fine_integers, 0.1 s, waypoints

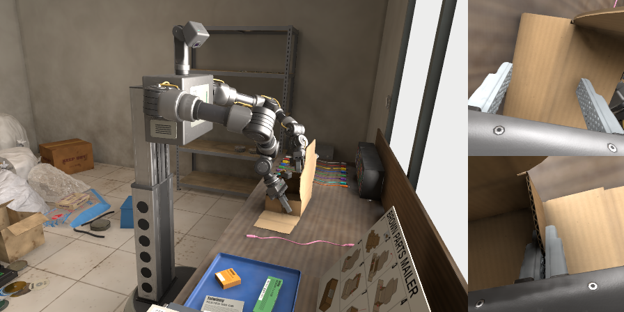R 559 -87 32, 58 -9 -81, -16 -99 0, 2. L 577 163 80, 13 -75 -65, -9 -66 75, 74. Base. Camera 637 -1297 611, -25 93 -29, 96 27 3
55853,-8671,3173,29322,-2358,9557,221,57701,16346,8033,22809,-347,1933,7379,0,0,0

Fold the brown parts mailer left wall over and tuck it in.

56594,-8773,2275,28996,-2327,10489,0,57978,16158,7794,22835,-335,1955,7413,43,0,-4
